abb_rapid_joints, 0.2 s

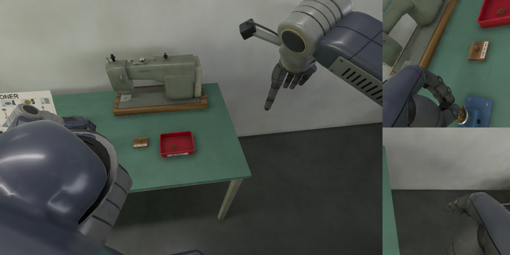R joints -1 106 -82 72 67 -92 71, 540 80 444, 0 0 -100, 100 0 0, 96, tips 15 -12 123, 21 106 124, 4 106 125, -13 107 122, -28 104 102. L joints -68 -59 110 53 89 -72 -73, 228 679 134, -1 0 -100, -100 4 1, 6, tips 24 -40 121, 23 -58 124, 6 -64 124, -10 -43 56, -22 -42 51. Torso joints 692. Camera 97 44 750, 53 38 -76, 58 -82 0
T_ROB_R: MoveAbsJ [-1.3,105.8,-81.7,72.0,67.0,-91.7,71.4], vmax, fine, tool0;
T_ROB_R: g_MoveTo 96.0;
T_ROB_R: Set_thumb [14.9,-12.0,123.1];
T_ROB_R: Set_index [21.1,105.6,124.2];
T_ROB_R: Set_middle [3.9,106.3,125.3];
T_ROB_R: Set_ring [-12.5,106.7,121.6];
T_ROB_R: Set_little [-28.2,104.3,102.2];
T_ROB_L: MoveAbsJ [-67.8,-59.1,110.0,52.8,88.8,-72.5,-72.8], vmax, fine, tool0;
T_ROB_L: g_MoveTo 6.0;
T_ROB_L: Set_thumb [24.3,-39.7,121.4];
T_ROB_L: Set_index [22.7,-57.7,123.8];
T_ROB_L: Set_middle [6.1,-63.6,124.3];
T_ROB_L: Set_ring [-10.4,-42.7,56.0];
T_ROB_L: Set_little [-21.7,-41.6,51.0];
Set_torso [692.0];

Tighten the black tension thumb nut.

T_ROB_R: MoveAbsJ [-1.6,105.8,-81.8,71.7,67.0,-91.7,71.3], vmax, fine, tool0;
T_ROB_L: MoveAbsJ [-79.3,-65.8,112.1,32.3,95.8,-85.5,-100.1], vmax, fine, tool0;
T_ROB_L: g_MoveTo 0.0;
T_ROB_L: Set_thumb [17.0,-46.7,119.1];
T_ROB_L: Set_index [22.8,-53.8,122.8];
T_ROB_L: Set_middle [6.1,-55.7,122.3];
T_ROB_L: Set_ring [-10.6,-43.1,55.7];
T_ROB_L: Set_little [-21.3,-41.6,51.0];
